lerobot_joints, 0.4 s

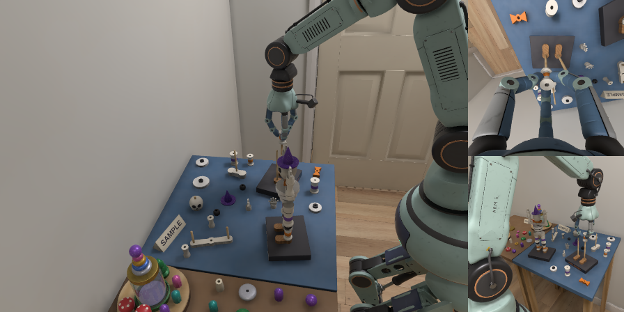R joints 17 9 108 5 55 -66, 403 -115 988, 0 2 -100, 69 72 2, 12, tips 0 -13 146, 13 8 147, -12 7 146. Torso joints 225. Base. Camera 303 760 1549, 23 -78 -59, -97 -23 -8
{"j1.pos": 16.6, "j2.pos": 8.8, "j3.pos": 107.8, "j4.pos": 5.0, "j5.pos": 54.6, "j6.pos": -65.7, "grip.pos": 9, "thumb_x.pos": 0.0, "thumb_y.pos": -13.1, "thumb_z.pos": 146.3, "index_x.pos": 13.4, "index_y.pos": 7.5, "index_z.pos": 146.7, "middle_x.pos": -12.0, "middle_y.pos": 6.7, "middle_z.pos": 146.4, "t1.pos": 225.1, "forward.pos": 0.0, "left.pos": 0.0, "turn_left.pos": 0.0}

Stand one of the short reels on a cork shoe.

{"j1.pos": 16.4, "j2.pos": 11.9, "j3.pos": 110.3, "j4.pos": 5.3, "j5.pos": 49.0, "j6.pos": -66.1, "grip.pos": 0, "thumb_x.pos": 0.0, "thumb_y.pos": -9.7, "thumb_z.pos": 144.8, "index_x.pos": 7.6, "index_y.pos": 4.4, "index_z.pos": 144.0, "middle_x.pos": -6.0, "middle_y.pos": 3.6, "middle_z.pos": 143.5, "t1.pos": 225.1, "forward.pos": 0.0, "left.pos": 0.2, "turn_left.pos": 0.0}
